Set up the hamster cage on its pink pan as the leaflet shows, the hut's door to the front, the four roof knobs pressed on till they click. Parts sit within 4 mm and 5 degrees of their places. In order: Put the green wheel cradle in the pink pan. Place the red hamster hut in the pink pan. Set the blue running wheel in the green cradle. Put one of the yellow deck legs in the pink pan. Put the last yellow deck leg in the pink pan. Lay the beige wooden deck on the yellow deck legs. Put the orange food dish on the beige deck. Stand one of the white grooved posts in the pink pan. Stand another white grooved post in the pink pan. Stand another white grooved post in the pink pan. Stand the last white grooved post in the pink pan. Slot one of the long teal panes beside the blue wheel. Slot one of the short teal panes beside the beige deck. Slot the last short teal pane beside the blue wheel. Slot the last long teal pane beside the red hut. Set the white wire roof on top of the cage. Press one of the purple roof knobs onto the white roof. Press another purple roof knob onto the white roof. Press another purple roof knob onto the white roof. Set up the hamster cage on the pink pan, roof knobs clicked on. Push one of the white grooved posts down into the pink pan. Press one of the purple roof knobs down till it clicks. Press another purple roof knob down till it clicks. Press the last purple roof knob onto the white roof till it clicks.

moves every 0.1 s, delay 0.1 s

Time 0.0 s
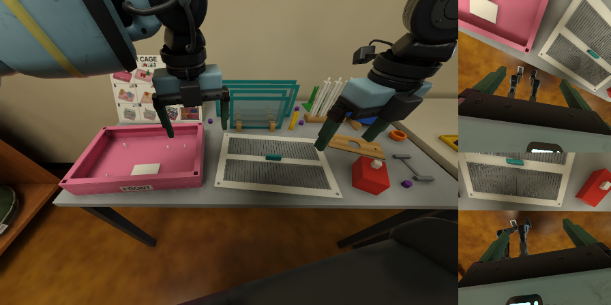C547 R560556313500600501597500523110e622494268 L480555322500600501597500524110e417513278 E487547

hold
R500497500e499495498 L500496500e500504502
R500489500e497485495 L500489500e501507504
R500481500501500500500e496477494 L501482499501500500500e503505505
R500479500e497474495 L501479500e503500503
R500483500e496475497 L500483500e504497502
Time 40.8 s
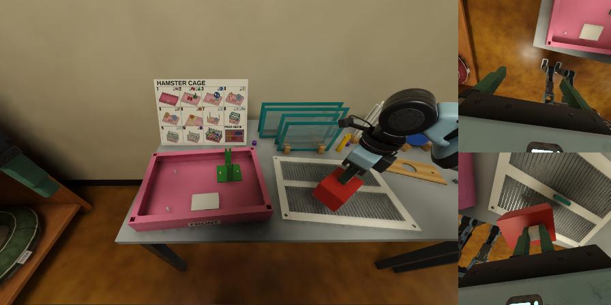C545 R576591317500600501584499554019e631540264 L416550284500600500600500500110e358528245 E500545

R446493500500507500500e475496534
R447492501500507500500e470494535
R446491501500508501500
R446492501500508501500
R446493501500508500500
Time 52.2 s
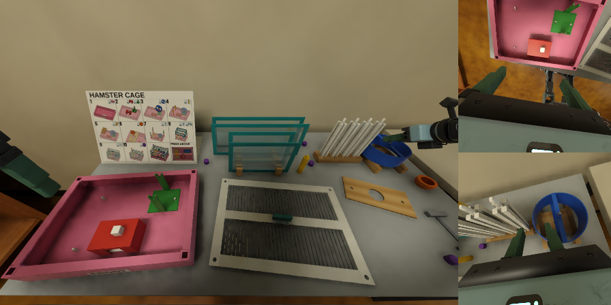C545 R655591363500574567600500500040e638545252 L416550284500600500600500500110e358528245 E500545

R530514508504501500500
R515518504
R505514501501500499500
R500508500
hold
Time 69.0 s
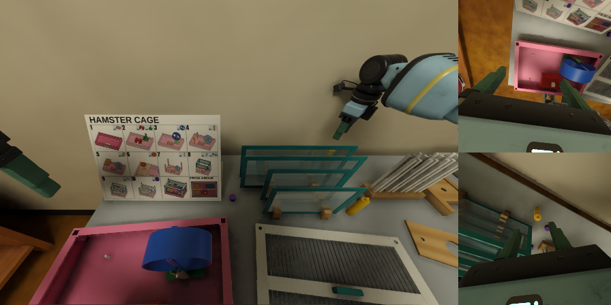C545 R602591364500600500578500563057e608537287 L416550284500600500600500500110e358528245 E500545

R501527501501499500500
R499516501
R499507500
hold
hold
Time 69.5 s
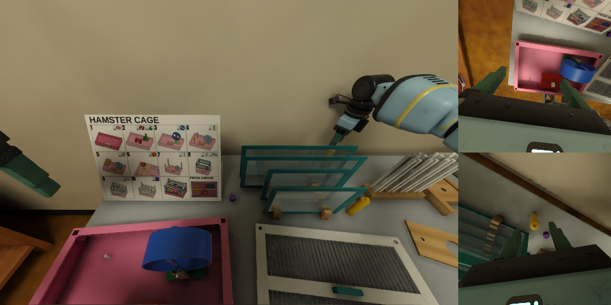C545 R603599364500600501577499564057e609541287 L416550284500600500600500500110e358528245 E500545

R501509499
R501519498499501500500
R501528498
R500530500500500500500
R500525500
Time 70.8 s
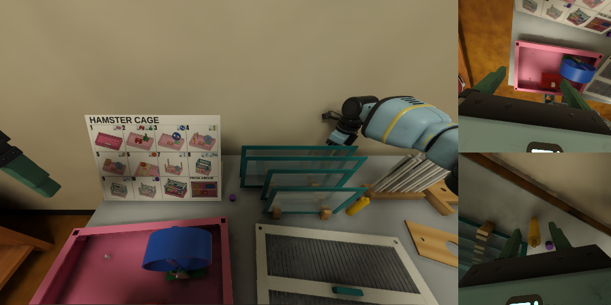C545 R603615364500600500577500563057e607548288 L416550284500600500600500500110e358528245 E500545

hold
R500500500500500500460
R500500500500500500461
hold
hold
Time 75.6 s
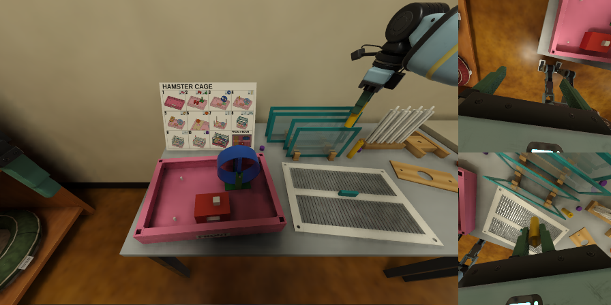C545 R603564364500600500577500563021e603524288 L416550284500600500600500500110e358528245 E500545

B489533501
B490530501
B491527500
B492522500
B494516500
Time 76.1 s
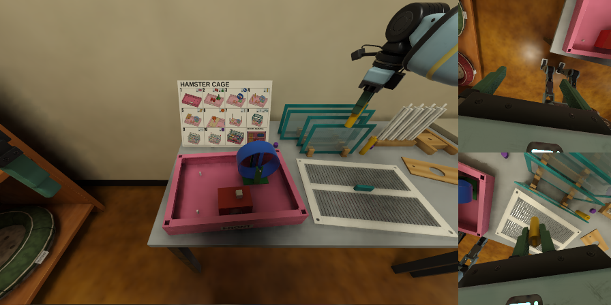C545 R603564364500600500577500563021e603524288 L417550284500600500600500500110e358528245 E500545

B496510500
hold
hold
R501500500 B500500500
R496492498
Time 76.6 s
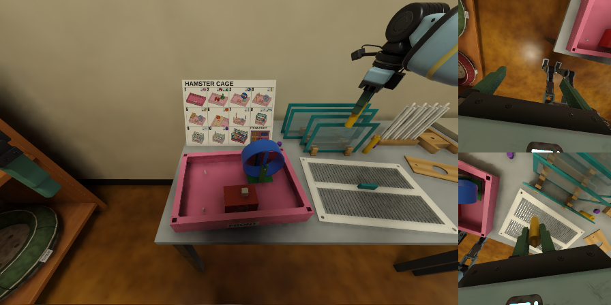C545 R603564364500600500577500563021e603524288 L416550284500600500600500500110e358528245 E500545

R487485495
R472490489
R459501482500501500500
R452506478
R450507477499501501500e507500495
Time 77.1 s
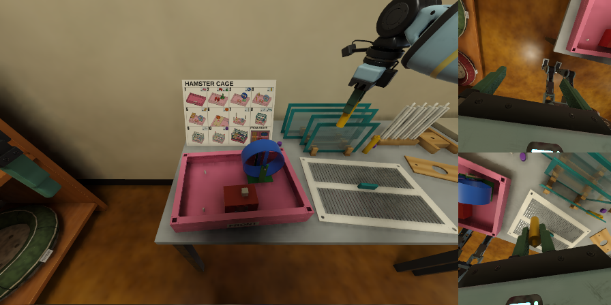C545 R586561357501600501578499563021e608524285 L416550284500600500600500500110e358528245 E500545

R448508478499501501500e501499499
R448508478e498500501
R449508478500501500500e494499504
R449508478499502500500
R449507478
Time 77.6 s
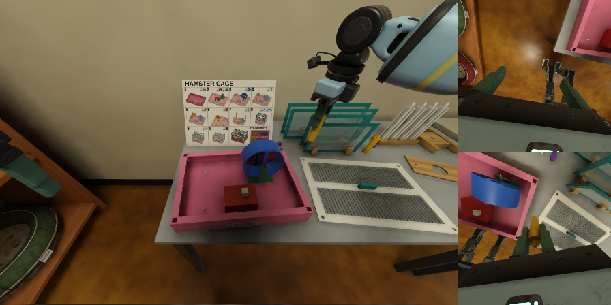C545 R558565345501600501579499561021e606523286 L416550284500600500600500500110e358528245 E500545

R449508478500501501500
R450508479e482498510
R450508479e478496511
R449507478499501500500
R449508478
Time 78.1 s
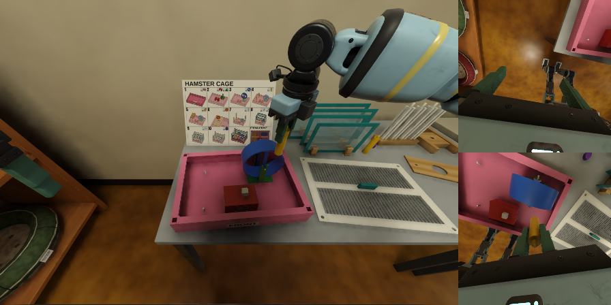C545 R530570334500600501580499559021e595523292 L416550284500600500600500500110e358528245 E500545

R450508479500501500500
R450507479e467496510
R450507478500501501500
R451508478
R451511479500501500500
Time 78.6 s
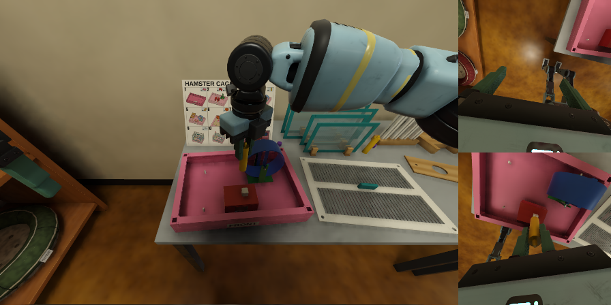C545 R503574322500600501581500558021e576522298 L416550284500600500600500500110e358528245 E500545

R452516480500501500500
R456525482e462510505
R461534484500501501500e466512503
R470542488
R480547491
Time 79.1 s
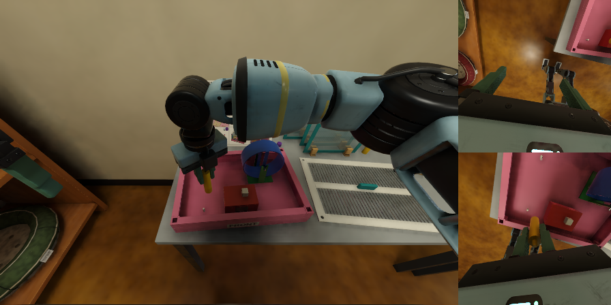C545 R480590312500600500583499557021e556529300 L416551284500600500600500500110e358529245 E500545

R488543495
R494537498
R498527500
R500518500
R500508500
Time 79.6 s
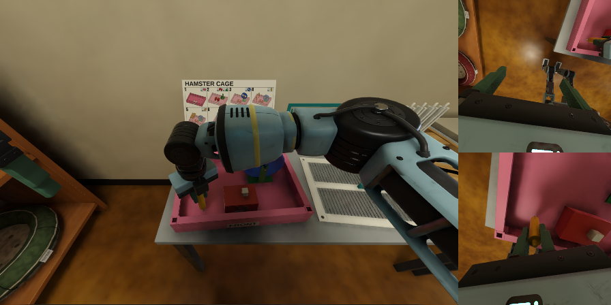C545 R477607311500600501582500557021e552539301 L416550284500600500600500500110e358528245 E500545

R500502500
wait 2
R500501500
R500504500501500500500e499498500
R500505500
R500505500
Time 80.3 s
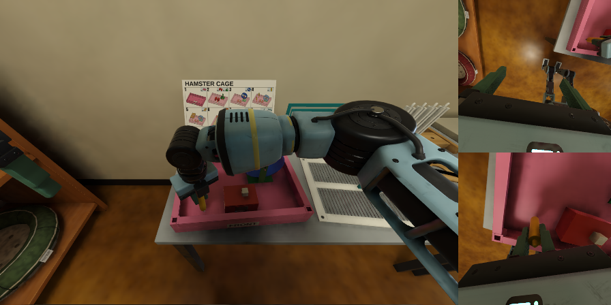C545 R477609311500600502582499557021e552539301 L416550284500600500600500500110e358528245 E500545

R500506500
R500506500
R500506500
R500506500
R500505500
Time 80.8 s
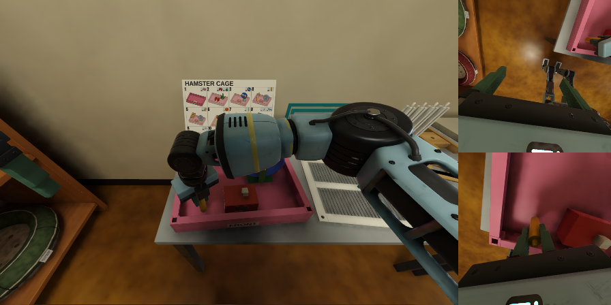C545 R477612311500600502582499557021e552541301 L416550284500600500600500500110e358528245 E500545

R500505500
R500505500
R500504501
hold
R500500500
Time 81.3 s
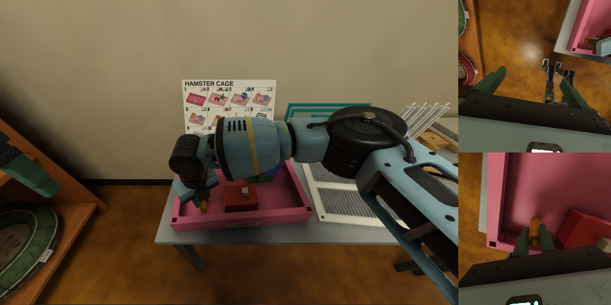C545 R477614311500600501582499557021e551542301 L416550284500600500600500500110e358528246 E500545

hold
hold
hold
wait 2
R500500501500500500519
hold
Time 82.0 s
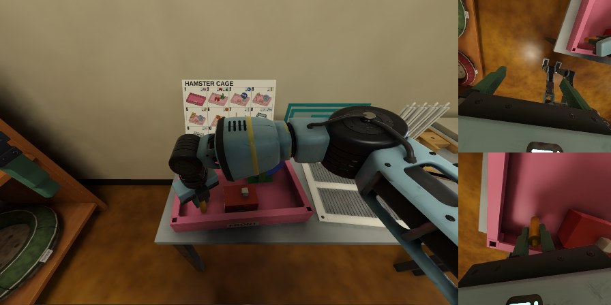C545 R477614311500600501582499557021e551542301 L416550284500600500600500500110e358528245 E500545

hold
hold
R500496499
R500487499
R500475500
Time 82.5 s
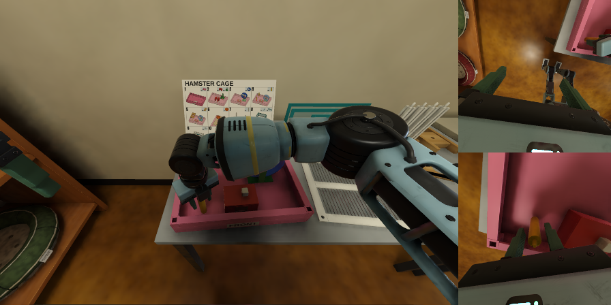C545 R477612311500600502582499557040e552541301 L416550284500600500600500500110e358528245 E500545

R500462500
R508457498500501500500
R523461495500504500500e525474499
R536470492500506499500
R543476489499507500500
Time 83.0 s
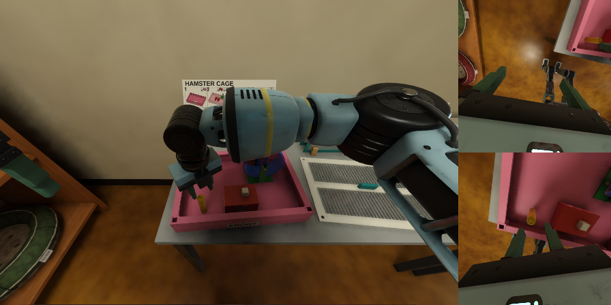C545 R483593310500600502585499553040e562529301 L416550284500600500600500500110e358528245 E500545

R546480488499508500500
R547481489500508499500e545487491
R547481489500508499500e547485487
R547481488499508500500
R547481488499508500500
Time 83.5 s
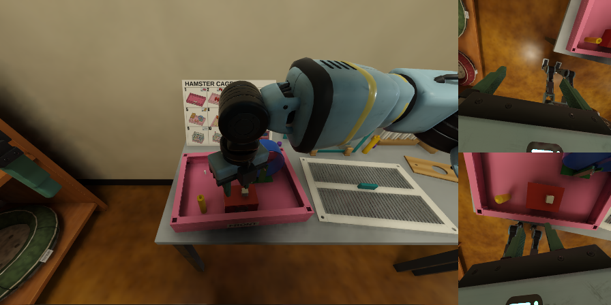C545 R508581303500600502591500541040e588522295 L416550284500600500600500500110e358528245 E500545

R547480488499508500500
R547481488499508499500
R547481489500508499500e544492471
R547481489500508500500
R547481488499508500500
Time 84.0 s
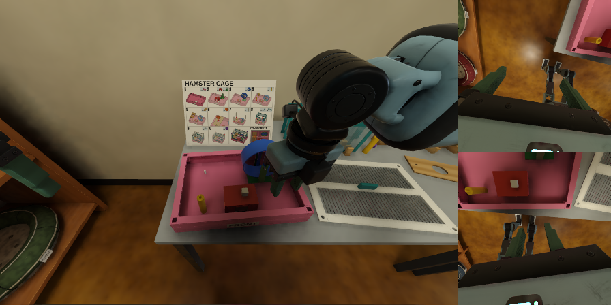C545 R534570297499600502596500526040e612519280 L416550284500600500600500500110e358528245 E500545

R547481488499508499500
R547481489499508499500
R547481489499508500500
R547481488500508500500e528505459
R546481489500508499500e525504459
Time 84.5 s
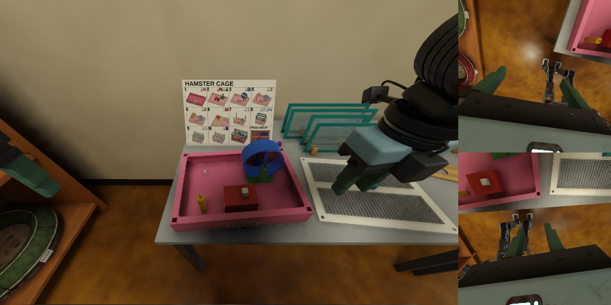C545 R560560290499600501599501511040e631522259 L416550284500600500600500500110e358528245 E500545

R545481489499508499500e521509463
R540483491499507500500
R530487493500505500500
R519492496500503499500
R508497499
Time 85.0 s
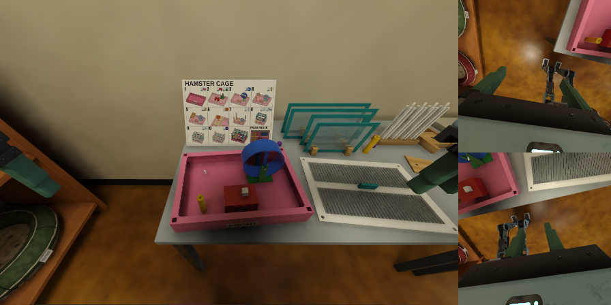C545 R580551285499600502600501500040e639526244 L416550284500600500600500500110e358528245 E500545

hold
hold
R500500500
hold
B500498500
B501496500
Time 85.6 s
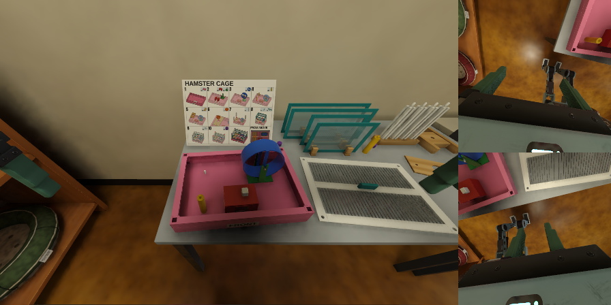C545 R581551285500600501600500499040e639526244 L416550284500600500600500500110e358528245 E500545

B502493500
B502491500
B502488500
B503486500
B503484500
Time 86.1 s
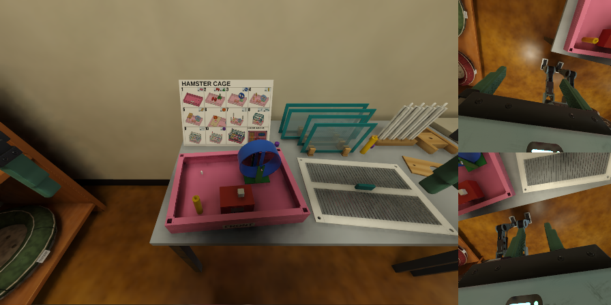C545 R581550285500600501600500499040e640526244 L417550284500600500600500500110e359528246 E500545

B504482500
B504480500
B505478500
B505476500
B505474500
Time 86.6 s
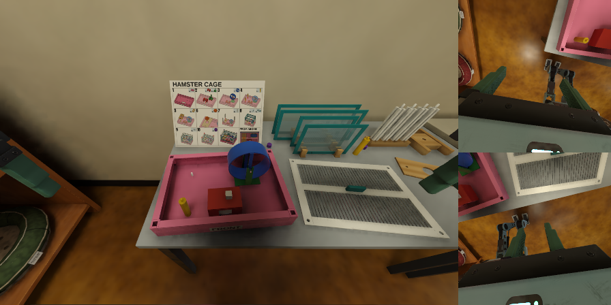C545 R581550285500600501600500499040e641526244 L416550284500600500600500500110e359528246 E500545

B505473500
B506471500
B507469500
B507467500
B507466500
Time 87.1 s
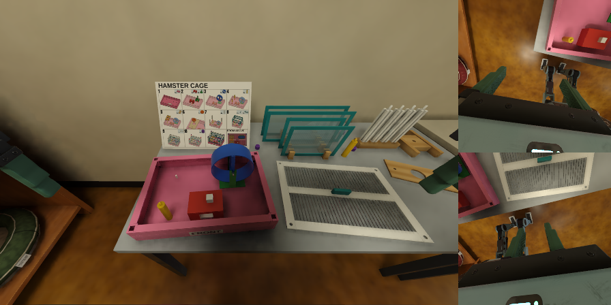C545 R581550285500600501600500499040e641526244 L416550284500600500600500500110e360528246 E500545

B507465500
B507465500
B508463500
B508462500
B508461500
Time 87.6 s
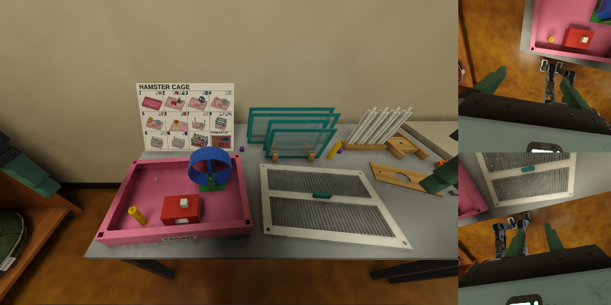C545 R581550285500600501600500499040e642526245 L417550284500600500600500500110e360528246 E500545

B508461500
B508461500
B508461499
B508460499
B508459500
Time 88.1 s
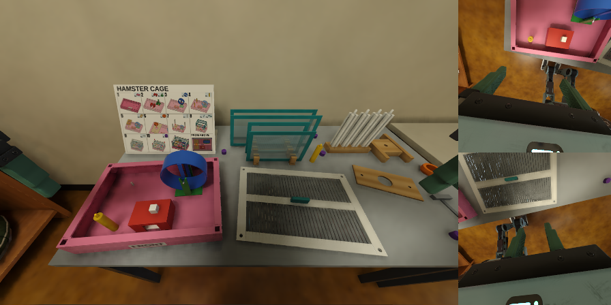C545 R581550285500600501600500499040e642526245 L416550284500600500600500500110e360528246 E500545

B508460500
B509460500
B509461500
B508462500
B507462500
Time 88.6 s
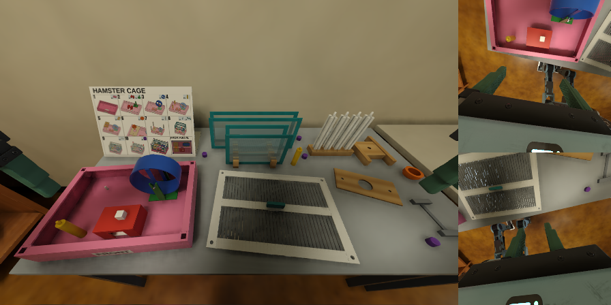C545 R581551285500600501600500499040e641526244 L416550284500600500600500500110e360528246 E500545

B507463500
B508464500
B508465500
B507466500
B506468500
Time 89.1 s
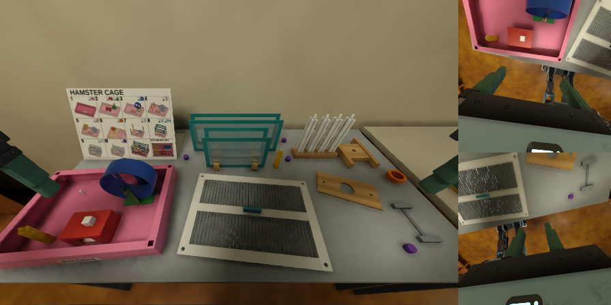C545 R581551285500600501600500499040e641526244 L416550284500600500600500500110e360528246 E500545

B506469500
B506471500
B506472500
B506474500
B505476500
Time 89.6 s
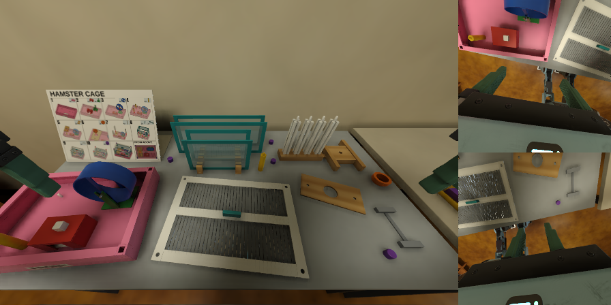C545 R581551285500600501600500499040e640526244 L416550284500600500600500500110e359528246 E500545

B504478500
B504480500
B504482500
B504484500
B503486500
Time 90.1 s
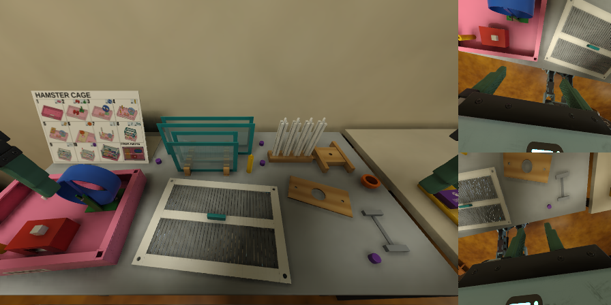C545 R581551285500600501600500499040e640526244 L416550284500600500600500500110e359528246 E500545

B502488500
B502491500
B501493500
B501496500
hold
